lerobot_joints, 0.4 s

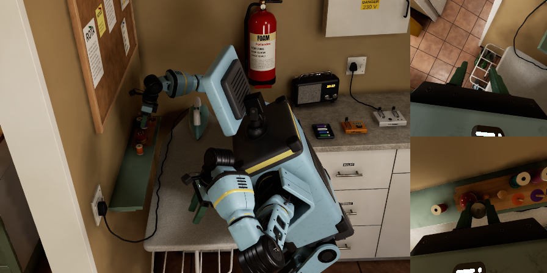R joints 139 56 -96 84 92 -85 27, 607 -396 1083, 34 0 -94, 1 -100 0, 28. L joints 157 76 -78 137 -71 110 -103, 332 337 1163, 41 11 -90, 26 -96 0, 50. Torso joints 401. Base. Camera 225 1388 2095, 5 -85 -52, -100 -2 -6
{"right_j1.pos": 138.7, "right_j2.pos": 56.4, "right_j3.pos": -96.5, "right_j4.pos": 84.4, "right_j5.pos": 91.6, "right_j6.pos": -85.1, "right_j7.pos": 27.2, "right_grip.pos": 26, "left_j1.pos": 156.6, "left_j2.pos": 75.9, "left_j3.pos": -78.3, "left_j4.pos": 137.0, "left_j5.pos": -70.7, "left_j6.pos": 110.5, "left_j7.pos": -102.5, "left_grip.pos": 45, "t1.pos": 401.4, "forward.pos": 0.0, "left.pos": 0.0, "turn_left.pos": 0.0}

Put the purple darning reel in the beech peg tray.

{"right_j1.pos": 138.2, "right_j2.pos": 62.1, "right_j3.pos": -95.3, "right_j4.pos": 74.5, "right_j5.pos": 91.8, "right_j6.pos": -86.1, "right_j7.pos": 11.6, "right_grip.pos": 0, "left_j1.pos": 156.7, "left_j2.pos": 75.9, "left_j3.pos": -78.3, "left_j4.pos": 137.0, "left_j5.pos": -70.7, "left_j6.pos": 110.5, "left_j7.pos": -102.5, "left_grip.pos": 45, "t1.pos": 401.3, "forward.pos": 0.1, "left.pos": 0.1, "turn_left.pos": 0.0}
